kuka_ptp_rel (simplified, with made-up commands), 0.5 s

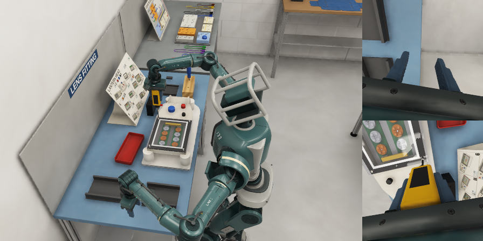R joints 121 34 -111 76 -65 94 -60, 529 -217 260, 1 -2 -100, 99 14 1, 42. L joints 125 78 -115 105 99 -97 23, 397 416 175, 1 -1 -100, 5 100 -1, 50. Torso joints 377. Base. Camera -33 1051 1364, 23 -70 -68, -95 -30 -2

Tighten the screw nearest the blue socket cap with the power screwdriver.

R: PTP_REL {A1 -0.05, A2 0.05, A3 -0.01, A4 0.02, A5 -0.04, A6 -0.04, A7 -0.03}
R: GRIP(31.8)
